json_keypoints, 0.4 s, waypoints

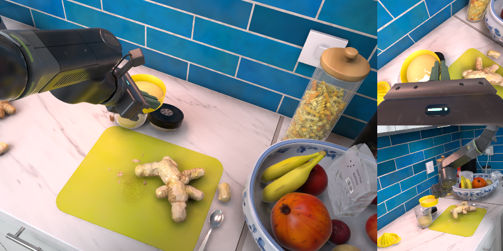R 622 -14 152, 66 -35 -67, -56 -82 -11, 3. Camera 137 -259 674, 65 20 -74, 39 -91 9
{"arm": {"points": [543.0, 27.8, 232.0, 628.5, -4.7, 153.4, 615.5, -24.0, 150.7]}}

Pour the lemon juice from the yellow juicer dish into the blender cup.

{"arm": {"points": [543.6, 28.4, 231.3, 628.2, -5.4, 152.5, 617.1, -21.9, 150.2]}}
